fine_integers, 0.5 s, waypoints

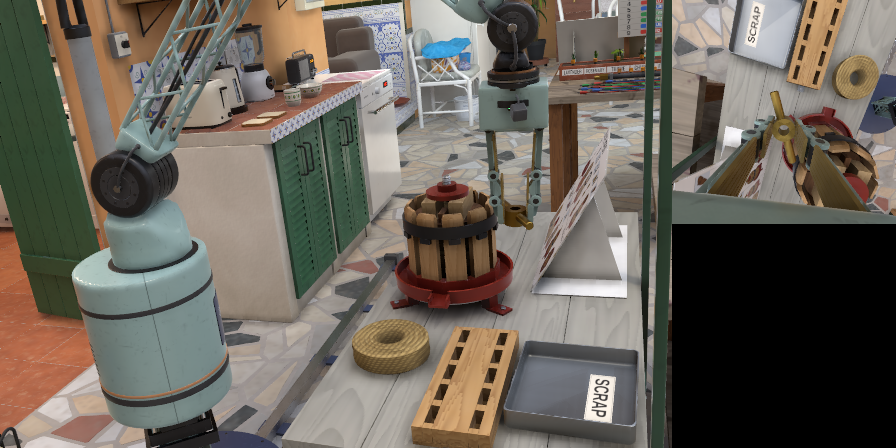R 690 -406 240, -1 2 -100, -83 56 2, 38. Base. Camera 13 -1497 690, 27 91 -33, 94 -32 -13
68992,-40634,23972,14776,-27691,-415,3823,0,0,0

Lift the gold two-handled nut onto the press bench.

70442,-45870,8684,15118,-27514,6,2847,0,1,-1
